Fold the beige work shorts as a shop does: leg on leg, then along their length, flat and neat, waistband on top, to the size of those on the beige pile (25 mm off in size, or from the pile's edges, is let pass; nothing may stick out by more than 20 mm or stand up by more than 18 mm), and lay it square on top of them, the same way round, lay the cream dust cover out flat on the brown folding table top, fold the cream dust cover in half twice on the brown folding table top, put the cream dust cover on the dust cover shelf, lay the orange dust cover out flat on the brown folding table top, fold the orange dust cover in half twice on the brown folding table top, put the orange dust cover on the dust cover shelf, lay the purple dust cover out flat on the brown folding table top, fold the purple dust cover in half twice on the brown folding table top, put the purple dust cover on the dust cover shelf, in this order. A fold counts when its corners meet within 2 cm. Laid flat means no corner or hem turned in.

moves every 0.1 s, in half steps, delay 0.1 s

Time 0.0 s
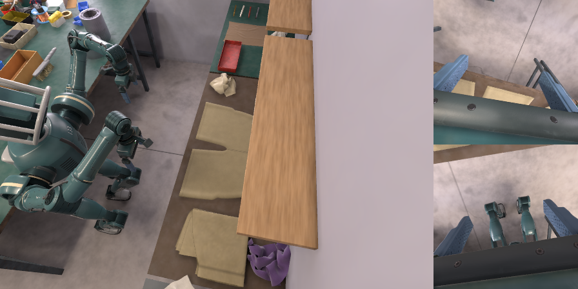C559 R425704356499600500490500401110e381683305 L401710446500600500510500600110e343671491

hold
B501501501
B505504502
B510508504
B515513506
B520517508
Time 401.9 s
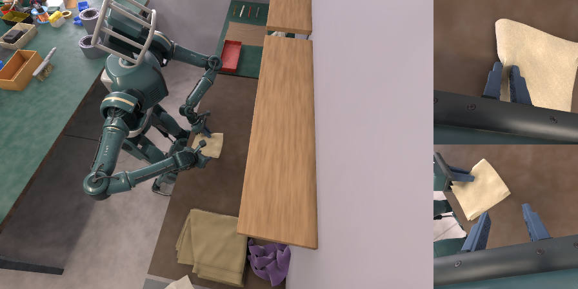C559 R489744380538577552581499442050e400694321 L493784434556581483483492402014e498719507

L500502500500500500497
L500504500501500502497
hold
L500502500500500500497
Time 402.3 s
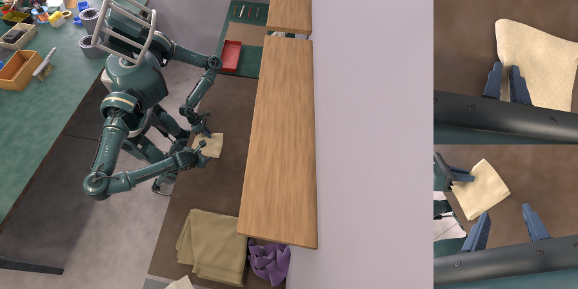C559 R489744380538577552581499442050e400694321 L493784434556581483483492402014e498719507

hold
L500504500500500500497
L500504500501500502497
L500504500501500502497
hold
L500502500500500500494
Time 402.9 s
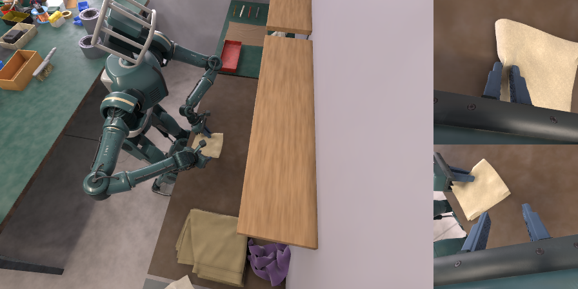C559 R489744380538577552581499442050e400694321 L493784434556582484483492402014e498719507

hold
hold
hold
L500504500500500500495
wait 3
L499490498
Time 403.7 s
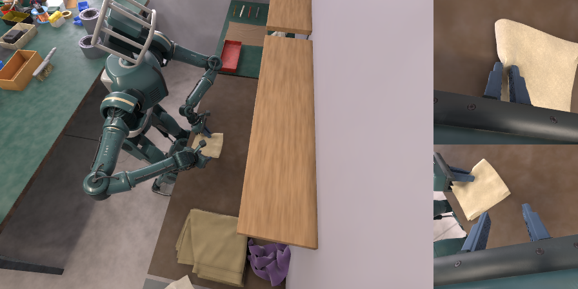C559 R489744380538577552581499442050e400694321 L493784434556581483483491402012e498719507

L498480497503502501500
L498464497
L498452497503500501492
L501448497503500501500
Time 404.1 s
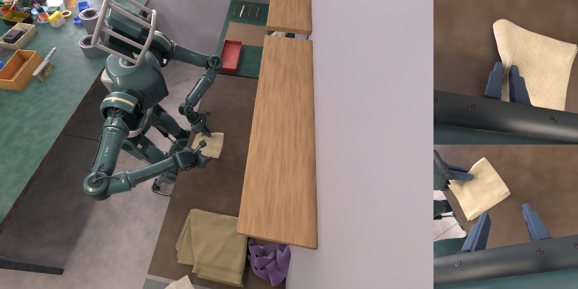C559 R489744380538577552581499442050e400694321 L493778434555582484482493402012e499715506

L502448499504500500496
L505448501
L506448499503500501496
L507448500503500501497
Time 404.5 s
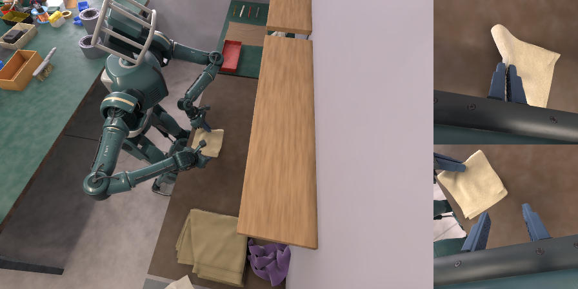C559 R489744380538577552581499442050e400694321 L493767433555582486482495402003e500709506

L507448500503500498500
L509448499
L509448499
L510448506
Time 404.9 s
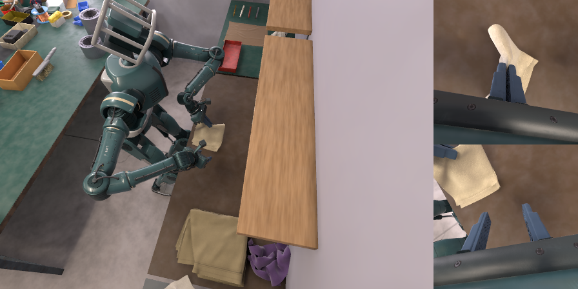C559 R489744380538577552581499442050e400694321 L495755433556582487482497402003e501702506

L510450510
L510456510501500497500
L509462511
L508472509
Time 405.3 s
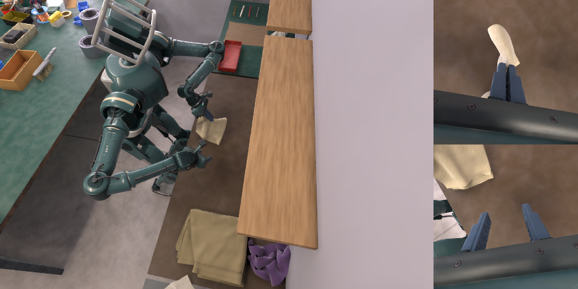C559 R489744380538577552581499442050e400694321 L497745435557581487482497402003e502696509

L506482506
L504490502
hold
L500500500
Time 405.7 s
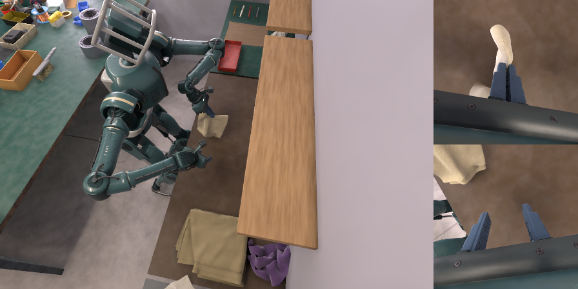C559 R489744380538577552581499442050e400694321 L498741437557581487482497402003e502695510

hold
hold
hold
hold
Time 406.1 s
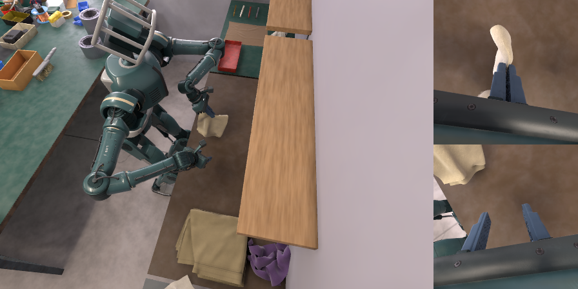C559 R489744380538577552581499442050e400694321 L498741437557581487482497402003e502695510

hold
hold
hold
hold
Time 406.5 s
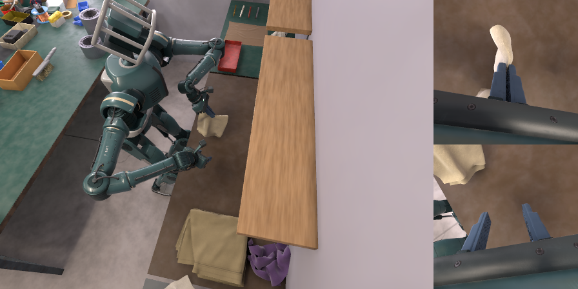C559 R489744380538577552581499442050e400694321 L498741437557581487482497402003e502695510

hold
hold
hold
hold
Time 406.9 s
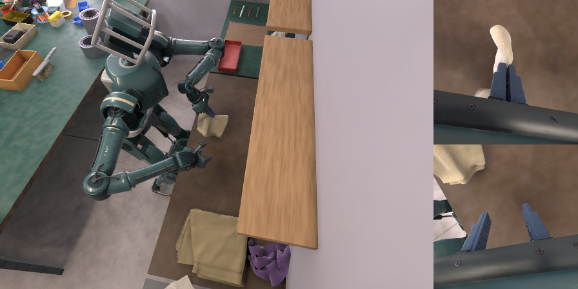C559 R489744380538577552581499442050e400694321 L498741437557581487482497402003e502695510

hold
hold
hold
hold
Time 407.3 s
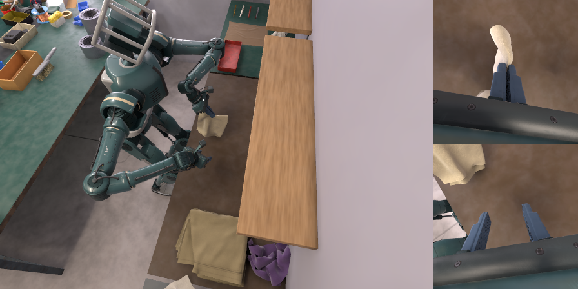C559 R489744380538577552581499442050e400694321 L498741437557581487482497402003e502695510

hold
hold
hold
hold
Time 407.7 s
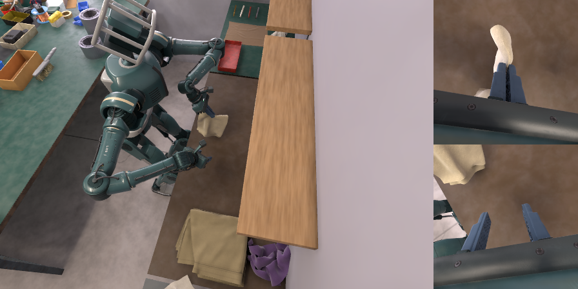C559 R489744380538577552581499442050e400694321 L498741437557581487482497402003e502695510

R500494500e500494500 L500494500e500492500
R500480500e500480500 L500480500e500478500
R500466500e500466500 L500466500e500466500
R500454500e500458500 L500454500e500458500
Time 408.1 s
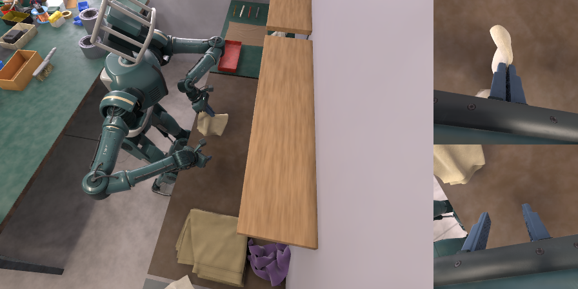C559 R489740380538577552581499442050e400690321 L498737437557581487482497402003e502691510

R500446500e500456500 L500446500e500452500
R500450500e500458500 L500450500e500452500
R498460501e500460500 L500458500e500458500
R500462500e500460500 L500462500e500462500
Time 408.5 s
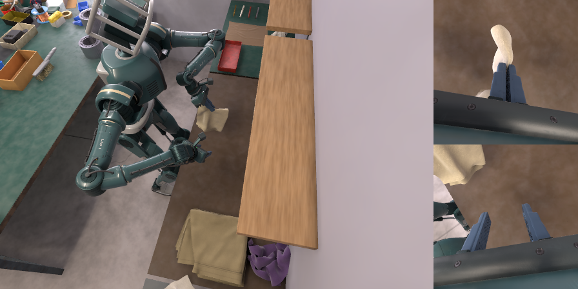C559 R489729380538577552581499442050e400681321 L498727437557581487482497402003e502681510

R500464500e500460500 L500462500e500462500
R500462500e500460500 L500462500e500460500
R500460500e500460500 L500460500e500460500
R500460500e500460500 L500460500e500460500
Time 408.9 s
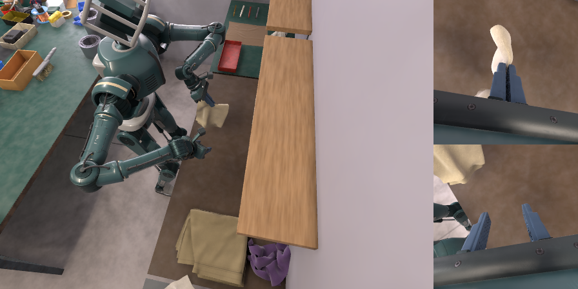C559 R489721380538577552581499442050e400672321 L498718437557581487482497402003e502672510

R500462500e500460500 L500462500e500462500
R500470500e502460499 L500470500e500466500
R500484500e502472499 L500482500e500476500
hold
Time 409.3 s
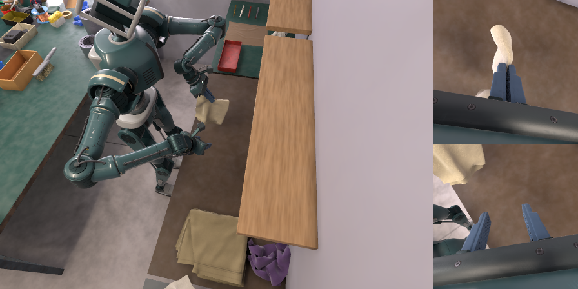C559 R489714380538577552581500442050e400664321 L498711437557581487482497402003e502665510

hold
L500500500
R500496500
hold
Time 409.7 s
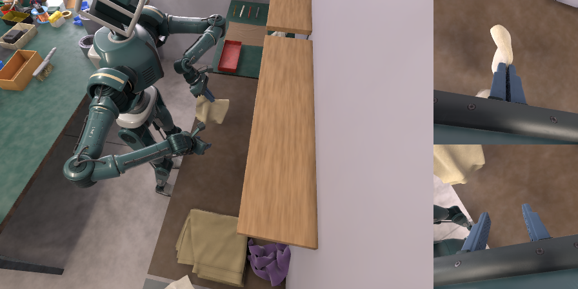C559 R489714380538577552581500442050e400664321 L498712437557581487482497402003e502665510

hold
L500488504
L503470510499500498500
L506448515
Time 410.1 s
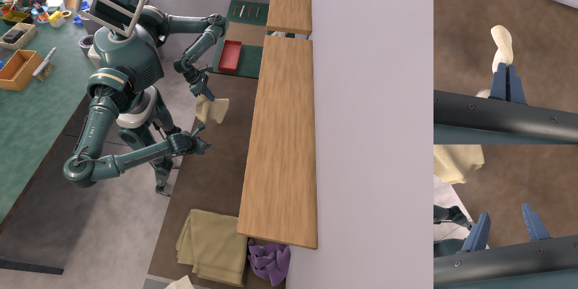C559 R489714380538577552581499442050e400664321 L498709438557581487482497402003e502663511

L512428521e495434528
L517416525499498498500e491424533
L521414525e491440540
L523418524499500498500e489458537
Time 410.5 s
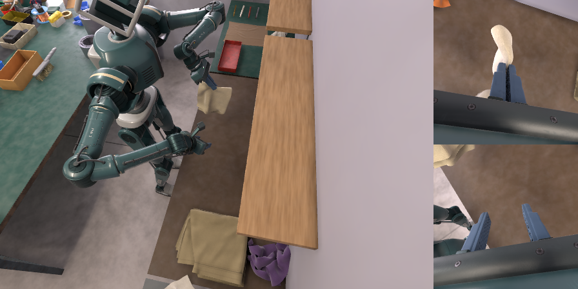C559 R489714380538577552581499442050e400664321 L501692443558580487483497402003e500650519

L527418523e485454539
L528418525501500497500e479442540
L528416525e477444536
L531418526501500497500
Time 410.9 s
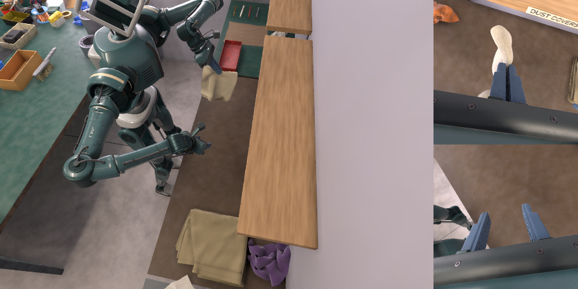C559 R489714380538577552581499442050e400664321 L507674448559580487482497402003e496639527

L536420526501500495500
L541422523
L543424522502498496500
L550430519501498495500
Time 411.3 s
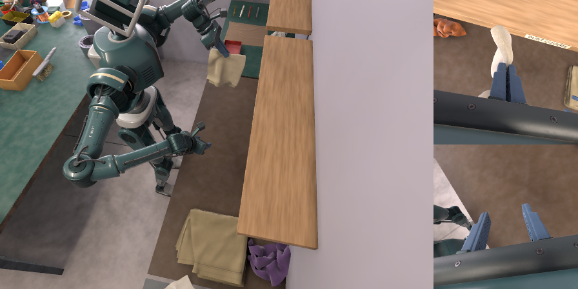C559 R489714380538577552581499442050e400664321 L516656453561578488483499402003e493634532

L562438515501500495500
L574454508
L583472500501500497500
L588486496
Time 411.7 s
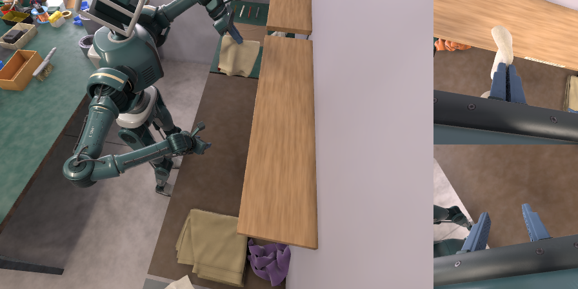C559 R489714380538577552581499442050e400664321 L531646456563577489483500402003e492632531

L588490493e505502481
L588492493e505500476
L589492495
L590494492
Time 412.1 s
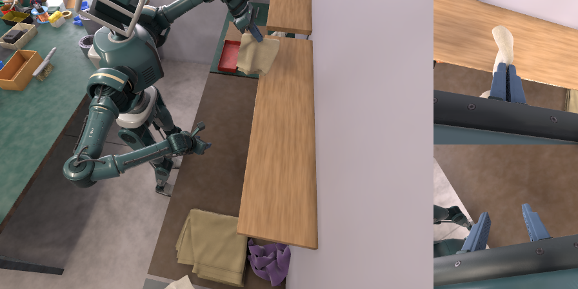C559 R489714380538577552581499442050e400664321 L550644455563577489483500402003e494633526

L590496492
L589500495
L590506496
L584512498
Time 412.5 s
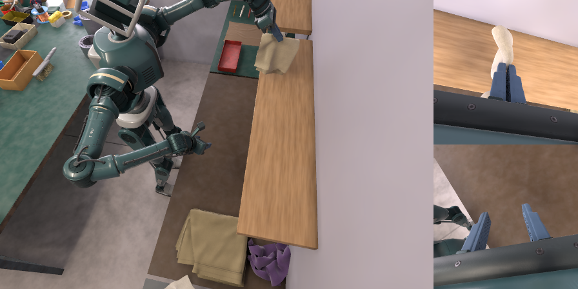C559 R489714380538577552581499442050e400664321 L570644454563577489483500402003e496634515

L572518497
L556520497
L540518498
L522512499
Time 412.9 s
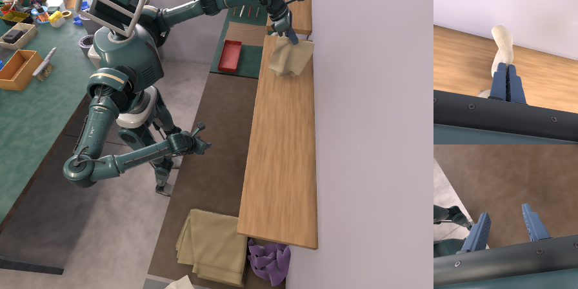C559 R489714380538577552581499442050e400664321 L583648455563577489483500402003e496636506

hold
hold
hold
hold
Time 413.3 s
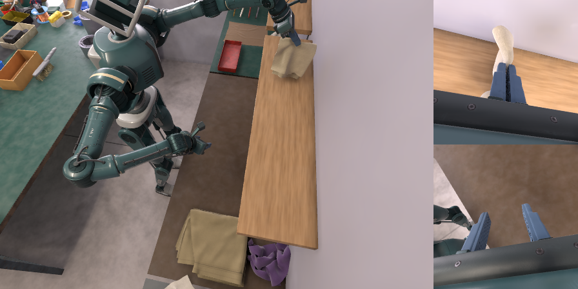C559 R489714380538577552581499442050e400664321 L584648454564576489483500402003e497637505

hold
hold
hold
hold
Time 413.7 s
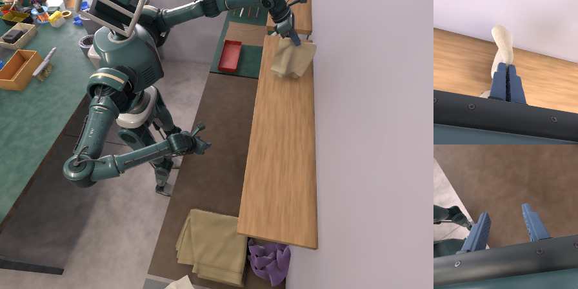C559 R489714380538577552581499442050e400664321 L584648454564576489483500402003e497637505

hold
hold
hold
hold
hold
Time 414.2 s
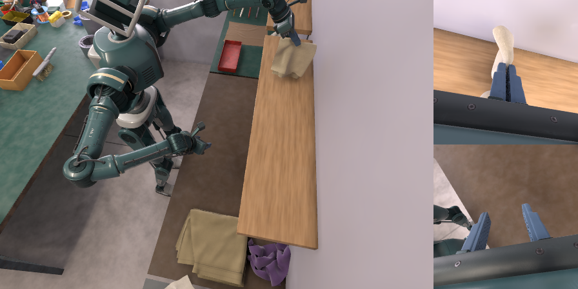C559 R489714380538577552581499442050e400664321 L584648454563576489483500402003e497637505

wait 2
L504508502
L508518507
L512526516
L511530524
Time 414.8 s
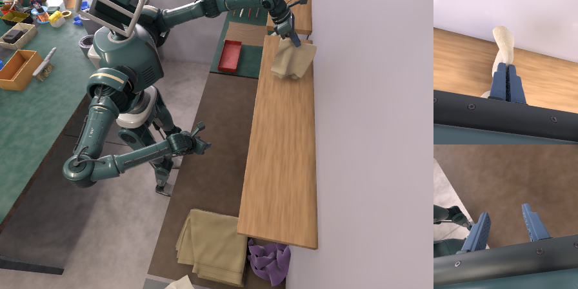C559 R489714380538577552581499442050e400664321 L585651455564576489483500402003e497639507

L510534529499500503500
L509532532498502504500
L508528534
L507526535497500502500
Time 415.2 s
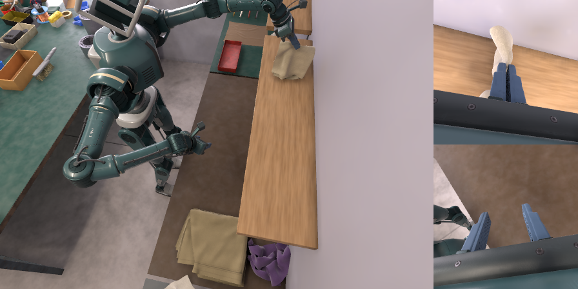C559 R489714380538577552581499442050e400664321 L587658462562577488482499402003e499643514

L507526535
L508528534498500504500
L507528533
L507528533498500501500
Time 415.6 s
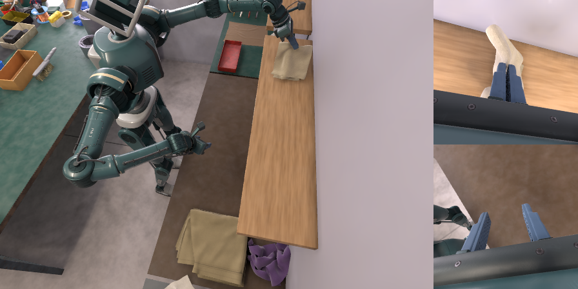C559 R489714380538577552581499442050e400664321 L589664470561578486482497402003e499647521

L506530531498500501500
L505530532
L505528529499500503500
L506522527
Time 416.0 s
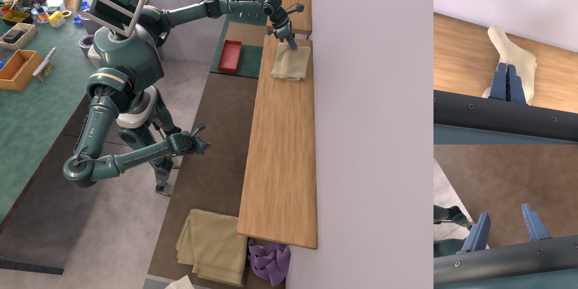C559 R489714380538577552581499442050e400664321 L590670477560578486482496402003e499651527

L504518519
L503512512
L501506506
hold
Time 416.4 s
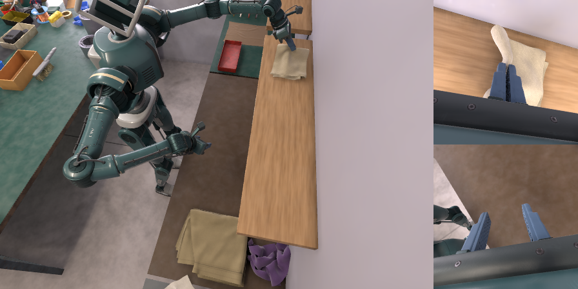C559 R489714380538577552581499442050e400664321 L590674480560579485482495402003e499653530

L500500500
hold
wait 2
L501506506
L502514515498500501500
